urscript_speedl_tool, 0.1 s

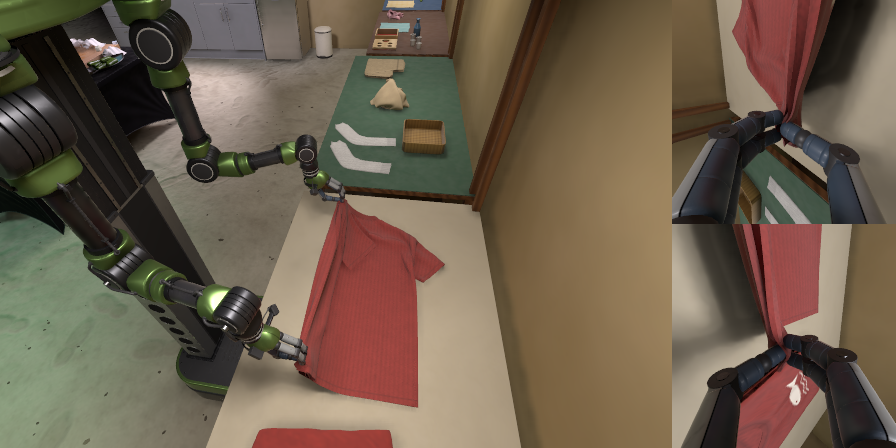R -129 804 314, 68 72 -12, 71 -69 -13, 0, tips 0 -7 142, 12 7 145, -12 9 146. L -23 803 899, 68 72 -12, -71 69 13, 0, tips 0 5 141, 12 -9 145, -12 -9 146. Base. Camera 1748, -3 72 69, 100 5 0

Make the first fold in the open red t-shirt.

speedl(in_tool([-0.001, -0.126, 0.006, 0.20, -0.01, 0.00]), a=5) # right
rq_move(255) # right
set_thumb([0.000, 0.000, 0.000]) # right
set_index([0.000, 0.000, 0.000]) # right
set_middle([0.000, 0.000, 0.000]) # right
speedl(in_tool([0.001, 0.125, 0.004, -0.17, 0.00, 0.00]), a=5) # left
rq_move(255) # left
set_thumb([0.000, 0.000, 0.000]) # left
set_index([0.000, 0.000, 0.000]) # left
set_middle([0.000, 0.000, 0.000]) # left
set_base([0.000, 0.000, 0.00])
